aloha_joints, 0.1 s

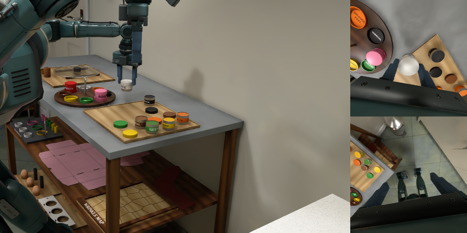R joints 135 19 -103 84 -48 98 -117, 413 -55 1169, 0 0 -100, 0 -100 0, 110. L joints -31 91 33 90 91 -92 68, 375 554 922, 0 0 -100, 92 -38 0, 51. Torso joints 339. Base. Camera 416 -1039 1368, 10 93 -35, 99 -8 6
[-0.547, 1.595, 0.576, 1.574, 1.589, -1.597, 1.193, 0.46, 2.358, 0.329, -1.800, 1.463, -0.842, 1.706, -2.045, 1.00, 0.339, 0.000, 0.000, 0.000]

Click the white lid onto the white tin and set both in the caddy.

[-0.450, 1.395, 0.693, 1.586, 1.406, -1.811, 1.077, 0.36, 2.358, 0.330, -1.800, 1.465, -0.843, 1.705, -2.045, 1.00, 0.339, 0.000, 0.000, 0.000]
